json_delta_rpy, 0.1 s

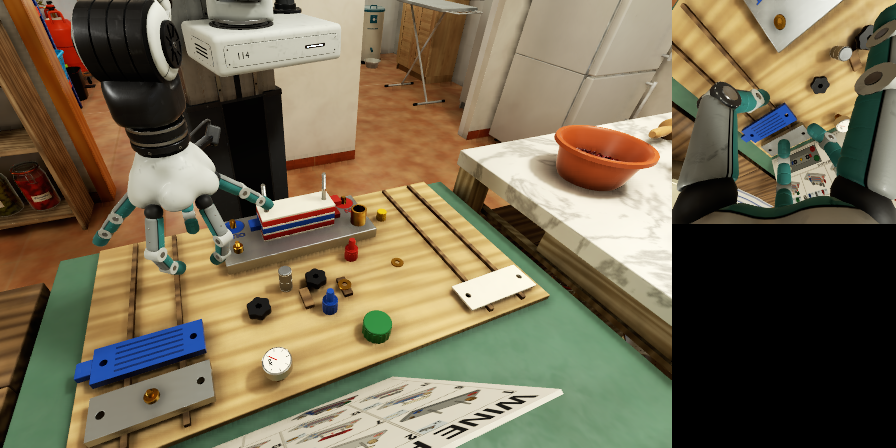R 519 -309 154, -1 1 -100, 97 -24 -1, 65, tips 0 -40 146, 113 -37 129, 24 33 147, -24 33 147, -113 -37 129. Base. Camera 914 -370 481, -61 48 -63, 60 80 3

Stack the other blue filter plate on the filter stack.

{"arm": {"position": {"x": 7.2, "y": -19.2, "z": -14.2}}}
